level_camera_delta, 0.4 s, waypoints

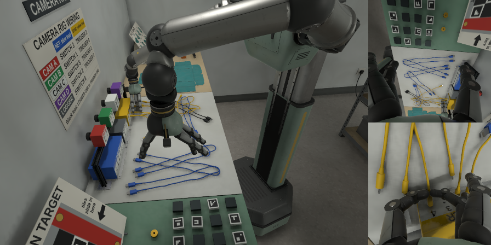R -329 763 1149, 7 95 -31, 10 -31 -95, 0, tips 0 -10 129, 23 79 145, 0 8 131, -23 78 145. L -69 456 442, -1 100 0, -100 -1 -6, 126, tips 0 76 145, 23 -102 129, 0 -74 147, -23 -102 129. Base. Camera 791, -3 62 78, 100 5 0

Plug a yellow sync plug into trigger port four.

R488494498500500502500t500506496i500501500m500491495r500500500 L498501500500500500500t500500500i500500501r500500501 B500500500
